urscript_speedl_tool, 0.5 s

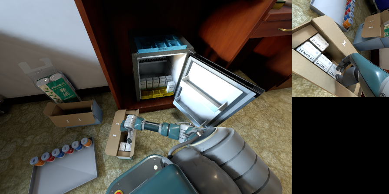R -124 792 295, 32 92 21, -95 31 7, 10, tips 15 34 124, 24 58 125, 6 60 125, -10 40 66, -21 39 60. Base. Head -32 52. Camera 939, 0 79 61, 100 0 0

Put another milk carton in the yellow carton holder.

speedl(in_tool([0.000, 0.011, -0.002, -0.09, -0.01, 0.02]), a=5)
rq_move(197)
set_thumb([0.000, -0.010, -0.001])
set_index([-0.001, 0.017, 0.001])
set_middle([0.000, 0.009, -0.001])
set_ring([0.000, 0.000, 0.000])
set_little([0.000, 0.000, 0.000])
set_base([0.000, 0.000, 0.000])
set_head([0.00, 0.00])
